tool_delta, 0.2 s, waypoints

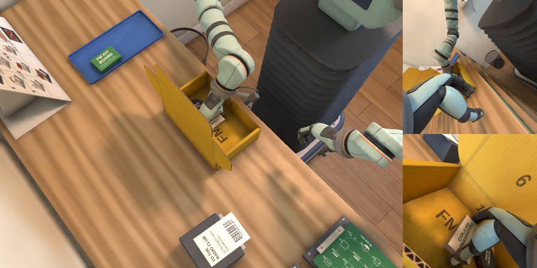R 10 962 453, 0 100 0, -78 0 -63, 73, tips 13 -5 105, 18 81 106, 4 80 105. L 266 849 330, -9 99 -8, 67 0 -74, 35, tips 13 -15 104, 18 -63 105, 3 -63 105. Base. Camera 979, -1 92 40, 100 1 0

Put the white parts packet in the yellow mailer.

R500500504500500500485t500511502i500494501m500494500 L500500500500500500501t500499500i500500500m500500500
